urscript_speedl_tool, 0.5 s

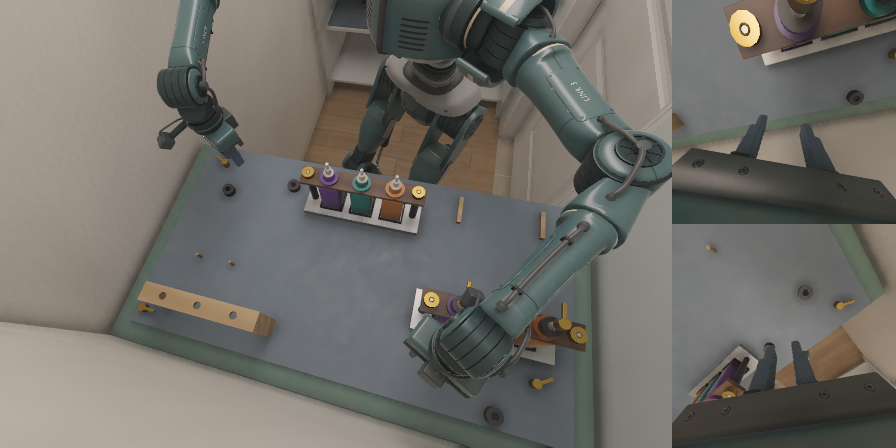R -285 600 433, 4 100 3, -71 1 70, 22. L 101 618 5, -10 99 -10, 74 0 -67, 47. Base. Camera 783, -8 91 40, 100 9 0

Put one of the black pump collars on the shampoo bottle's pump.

speedl(in_tool([0.012, 0.015, 0.002, -0.01, 0.06, -0.07]), a=5) # right
rq_move(204) # right
speedl(in_tool([0.028, 0.168, 0.067, -0.23, -0.12, -1.33]), a=5) # left
rq_move(147) # left
set_base([0.000, 0.000, 0.000])
